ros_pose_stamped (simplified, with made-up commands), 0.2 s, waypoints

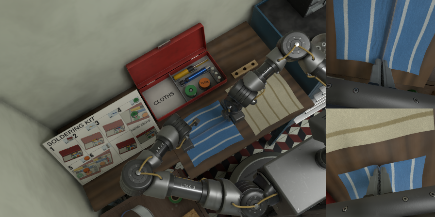R 396 102 27, -2 7 -100, -100 1 2, 3. L 401 327 28, -2 -7 -100, -100 1 2, 2. Base. Camera 76 415 1428, 35 -6 -94, -49 -86 -13
right_pose: {position: {x: 0.3964, y: 0.1023, z: 0.0275}, orientation: {x: -0.702, y: 0.711, z: 0.031, w: 0.019}}
right_gripper: {position: 0.0032}
left_pose: {position: {x: 0.4006, y: 0.3268, z: 0.0285}, orientation: {x: 0.702, y: -0.711, z: 0.017, w: 0.031}}
left_gripper: {position: 0.0025}
base: {forward: 0.0000, left: 0.0000, turn_left: 0.000}

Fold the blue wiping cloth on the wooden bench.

right_pose: {position: {x: 0.3957, y: 0.1015, z: 0.0720}, orientation: {x: -0.702, y: 0.711, z: 0.042, w: 0.008}}
right_gripper: {position: 0.0000}
left_pose: {position: {x: 0.3998, y: 0.3268, z: 0.0731}, orientation: {x: 0.702, y: -0.711, z: 0.007, w: 0.042}}
left_gripper: {position: 0.0022}
base: {forward: -0.0001, left: 0.0000, turn_left: 0.000}
